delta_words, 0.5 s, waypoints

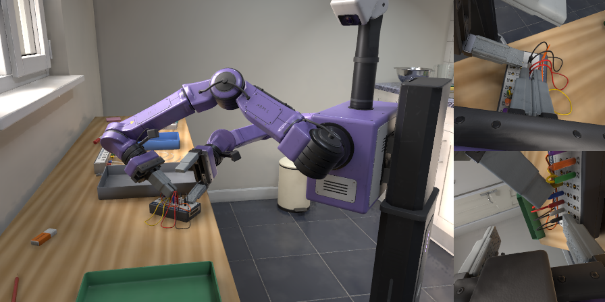R -104 372 931, -42 28 -86, 17 96 23, 89. L -151 395 945, 72 58 -38, -47 -1 -88, 4. Camera 459, 0 29 96, 100 0 0

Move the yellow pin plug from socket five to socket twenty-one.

R left 2 down 16 near 2 tipaway 1 tipright 2 open 5 L left 1 up 13 away 2 tipaway 0 close 4
